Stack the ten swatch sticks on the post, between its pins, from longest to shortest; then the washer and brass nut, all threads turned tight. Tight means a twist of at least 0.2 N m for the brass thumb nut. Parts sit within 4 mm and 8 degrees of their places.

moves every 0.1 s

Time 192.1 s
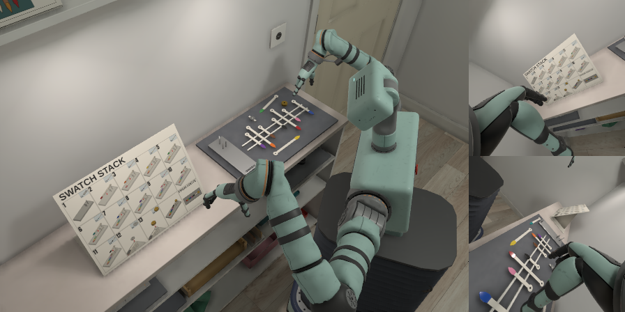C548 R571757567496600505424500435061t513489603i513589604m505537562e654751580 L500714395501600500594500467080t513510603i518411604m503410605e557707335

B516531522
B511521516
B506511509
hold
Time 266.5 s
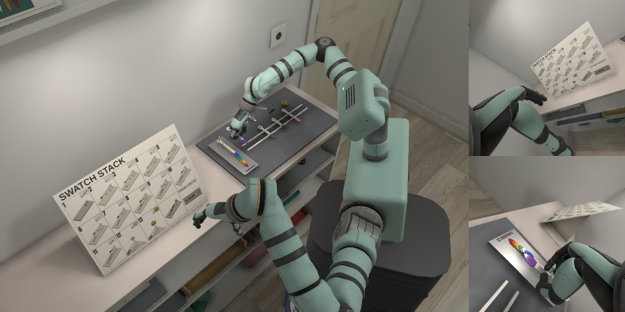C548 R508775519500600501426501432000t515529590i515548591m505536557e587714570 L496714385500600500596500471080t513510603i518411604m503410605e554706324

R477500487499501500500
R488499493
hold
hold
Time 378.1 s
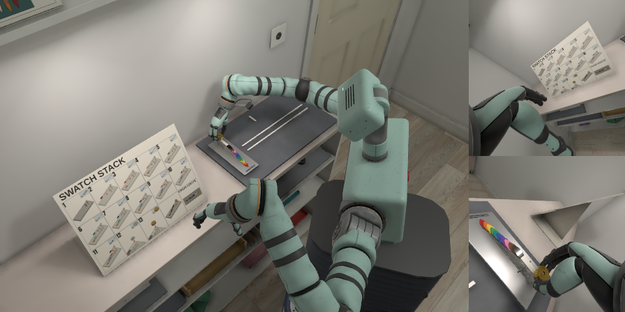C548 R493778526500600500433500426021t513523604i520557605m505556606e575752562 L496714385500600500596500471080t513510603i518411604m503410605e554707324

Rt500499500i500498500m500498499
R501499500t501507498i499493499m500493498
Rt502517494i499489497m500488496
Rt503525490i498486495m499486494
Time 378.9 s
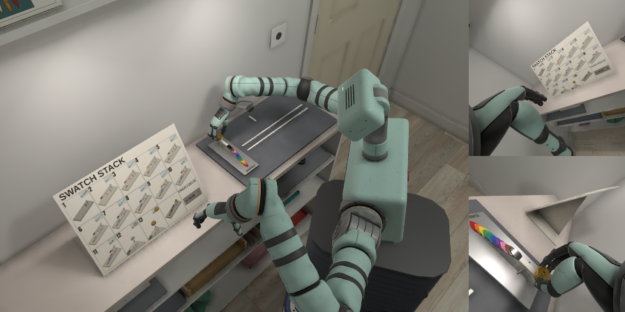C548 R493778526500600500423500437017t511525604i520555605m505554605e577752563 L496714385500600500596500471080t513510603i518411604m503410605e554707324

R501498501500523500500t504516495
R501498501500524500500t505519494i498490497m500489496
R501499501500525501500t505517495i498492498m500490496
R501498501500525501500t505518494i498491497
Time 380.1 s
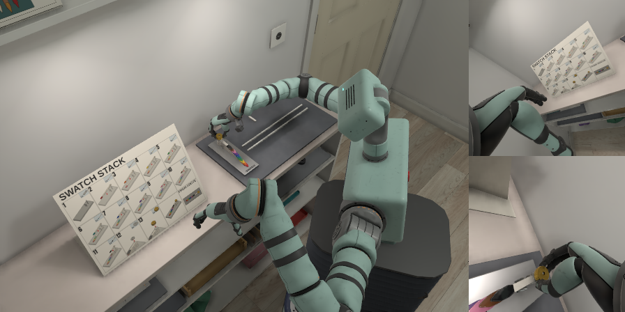C548 R493778526500600500405500531016t509525604i521553605m506553605e574748562 L496714385500600500596500471080t513510603i518411604m503410605e554707324

hold
Rt510524491
Rt505512497i499495499m499494498
R501498501500501500500t500499500i500501500m500500501
Rm500501500
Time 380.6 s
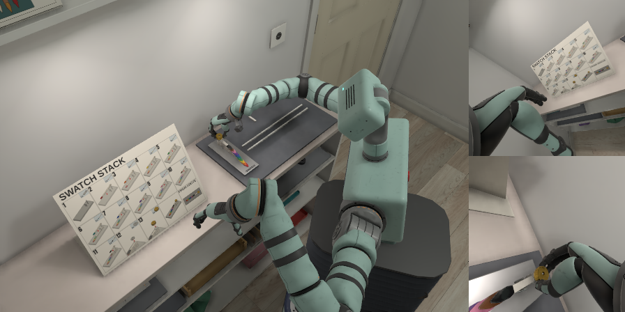C548 R493778526500600500405500532018t509523604i521555605m506554606e574748562 L496714385500600500596500471080t513510603i518411604m503410605e554707324

Rt500499500i500502500m500502500
Rt500499500i500502500m500502499
Rt500497500i500503500m500503500
Rt502494500i500506500m500506500
Rt503495500i499505500
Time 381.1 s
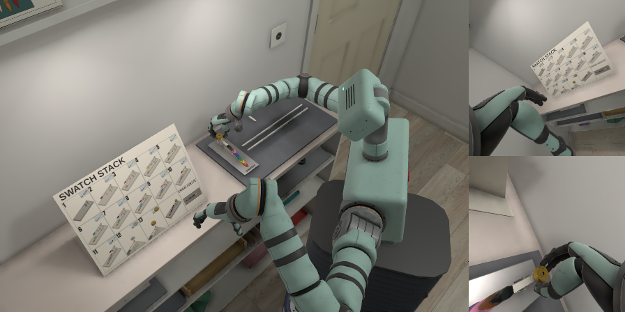C548 R493778526500600500405500532028t510519604i521559605m506559606e574748562 L496714385500600500596500471080t513510603i518411604m503410605e554707324

Rt503497500
hold
Rt501500500
hold
R502499500500499500500
R502499500500493500500t501500500
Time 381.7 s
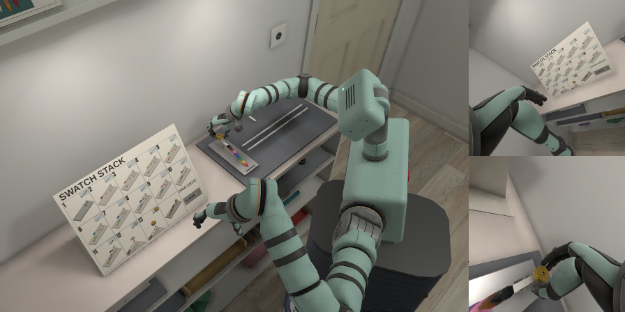C548 R493778526501600500405500532032t512517604i520562605m506561606e574748562 L496714385500600500596500471080t513510603i518411604m503410605e554707324

R501498500500485501500
R501498501499476501500
R501498501499470500500
R501499501500473500500
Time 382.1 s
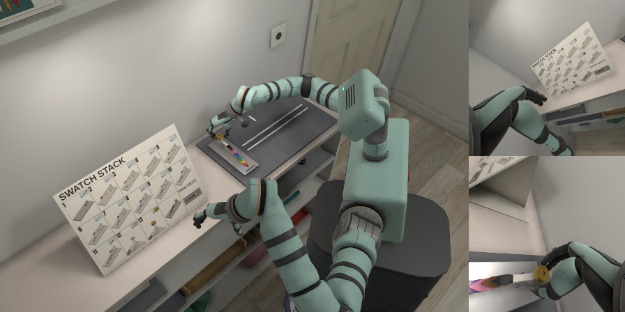C548 R493778526500600500400500499032t513517604i520562605m506561606e578749564 L496714385500600500596500471080t513510603i518411604m503410605e554707324

R501499501500480500500t500502500i500498500m500497499
R501498500500489500500t500508500i500493500m500494499
Rt500510501i500490501m500495500
Rt500506500i500496500m500496500
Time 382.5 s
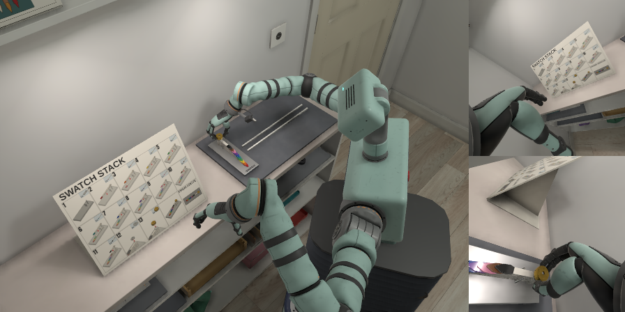C548 R493778526500600500402500480022t513522604i520557605m506557605e579749565 L496714385500600500596500471080t513510603i518411604m503410605e554707324

Rt500499500i500501500m500496500
Rm500497500
Rt501511497i499491498m500496498
Rt502520494i498487497m499493497
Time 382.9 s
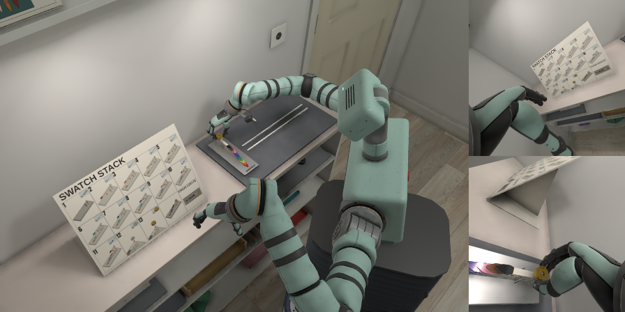C548 R492778526500600500402500480019t513523604i520556605m506555605e579749565 L496714385500600500596500471080t513510603i518411604m503410605e554707324

R502499500500501500500t501515496i499490498m499495497
R502499500500507500500t501516496i499491498m500494498
R501499501500514500500t502518494i498489497m500493497
R501499501500521500500t503519494i498488497m500492497
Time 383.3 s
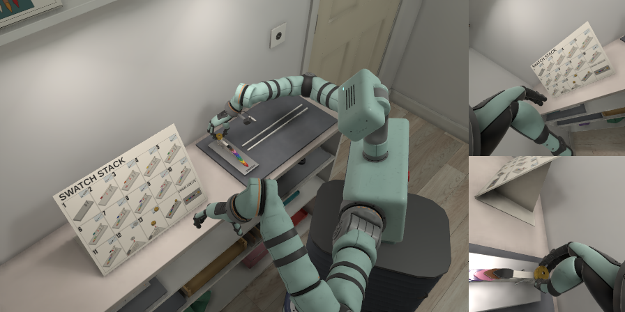C548 R493778526500600500400500495017t511525604i521555606m505554604e579749565 L496714385500600500596500471080t513510603i518411604m503410605e554707324

R501499500500526500500
R501499500500528500500i498488496
R501499500500528501500
R501498501500523501500t508520493i497488496
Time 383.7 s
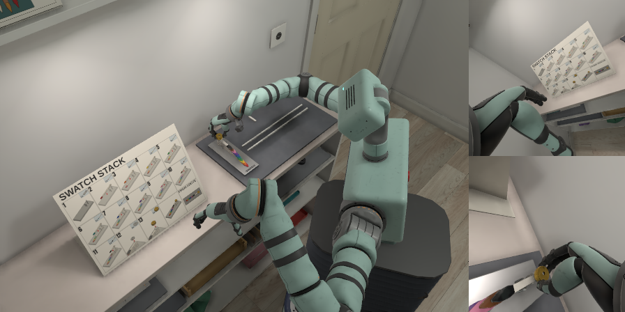C548 R493778525500600500406500535015t507526604i521553605m505554604e575747563 L496714384500600500596500471080t513510603i518411604m503410605e554707324

R501498501500517500500t510522492i497488496m500491497
R501498501500510500500t512525490i497487495m499490496
Rt513526490i496486495
Rt513526489m499490496
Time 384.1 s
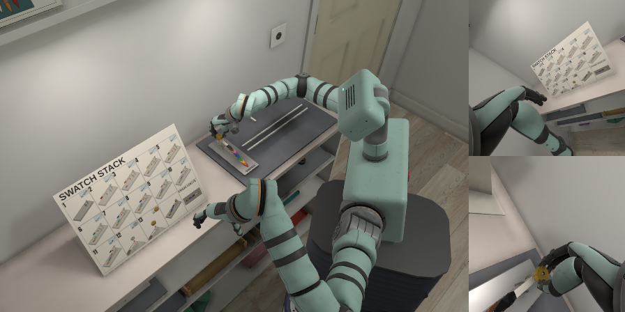C548 R493778526500600500411500546014t507526604i521553605m505554604e572746561 L496714385500600500596500471080t513510603i518411604m503410605e554707324

Rt514525490
hold
Rt510517495i498490497m500494498
Rt503505499i500497499m500498499
R501499500500501500500t499500500i500501500m500501500
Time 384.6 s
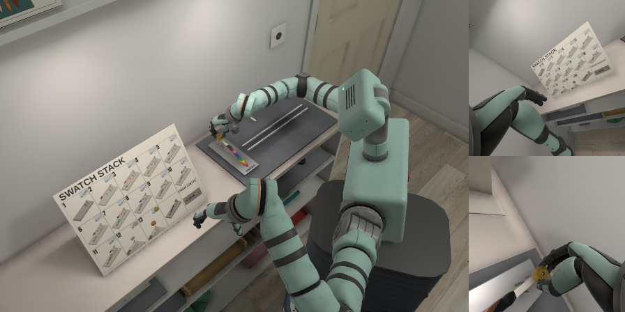C548 R493778526500600500411500546016t507525604i521553606m505554605e572746561 L496714385500600500596500471080t513510603i518411604m503410605e554707324

Rt500499500m500501500
Rt500499500i499502500m500502500
Rt501498500i500502500m500502500
Rt502493500i500506500m500507500
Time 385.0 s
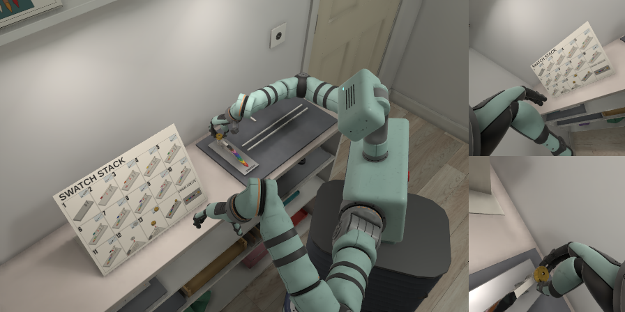C548 R493778526500600500411500546021t506523604i521556606m505556605e572746561 L496714385500600500596500471080t513510603i518411604m503410605e554707324

Rt505491500i500507499
Rt505494500i499505499m500504500
Rt504498501i499502500
Rt503501500
hold
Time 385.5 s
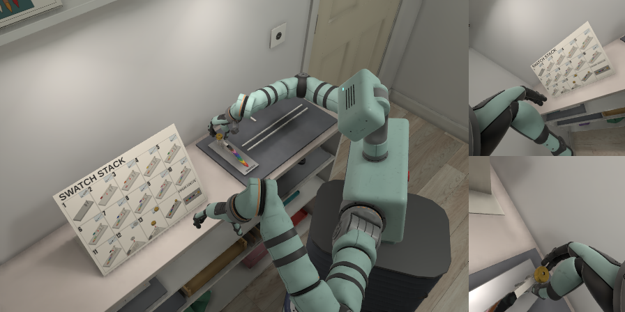C548 R493778526500600500411500546032t512517604i520562605m505562605e572746561 L496714385500600500596500471080t513510603i518411604m503410605e554707324

Rm500500501
R501498501500498500500
R501498501500490500500
R501498500500479500500
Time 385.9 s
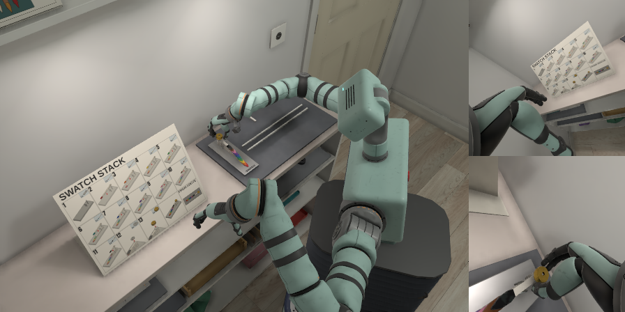C548 R492778526500600500407500536032t513517604i520562605m505562606e573747562 L496714385500600500596500471080t513510603i518411604m503410605e554707324

R502498501500468500500
R502499501500462500500
R501499501500467500500
R501498501499476500500t500502501i500496500m500496500
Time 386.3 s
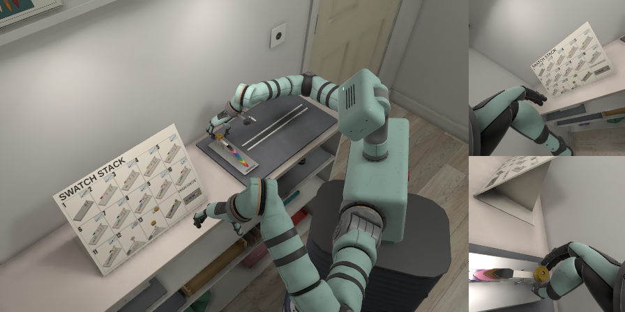C548 R493778526500600501401500487031t513517604i520562605m505562606e578748565 L496714385500600500596500471080t513510603i518411604m503410605e554707324

R501498500499487500500t500508501i500491500m500494500
Rt500510500
Rt500506500m500494500
Rt500502499i500498499m500498499
Rt501512497i499493498m500494498
Rt502521492i498488496m500491495
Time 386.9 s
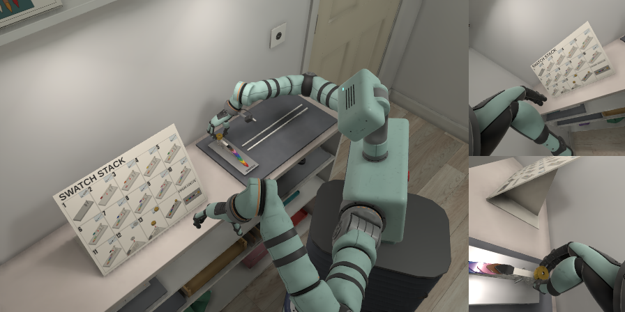C548 R493778526500600500402500480019t513523605i520556605m505555605e579749565 L496714385500600500596500471080t513510603i518411604m503410605e554707324

Rt502520493m500491496
R501498500500501501500
R501498501500507500500
R501498501500514500500i499489497e496502497
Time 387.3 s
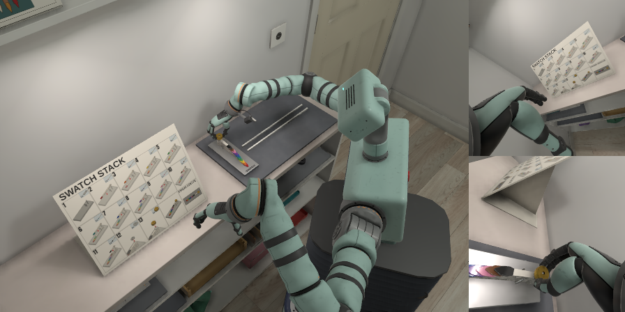C548 R493778526500600500401500487018t512524604i520555605m506555605e579748565 L496714385500600500596500471080t513510603i518411604m503410605e554707324

R501498500500522500500m499491497
R501498501500527500500t503522492i498488496m499490496
R501498501501528500500t505519494i498490497m499491497
R501498501501527500500i497489497
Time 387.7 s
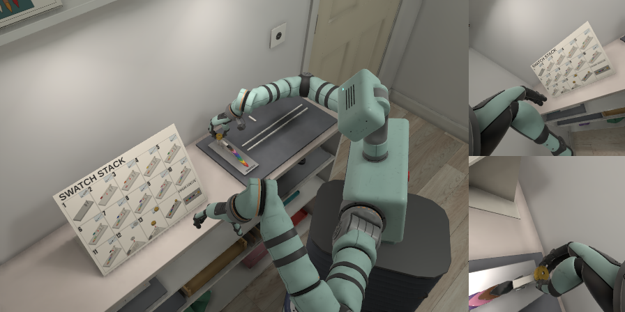C548 R493778526500600500404500527016t509525604i521554605m505553604e576748563 L496714385500600500596500471080t513510603i518411604m503410605e554707324

R501498500500523500500t508518494m500494498
R501498500500517501500t509520493i497489496m500493497
R501498500500509501500t510522492i497488496m500492497
R501498500500503500500t511524490i497487495m499491496
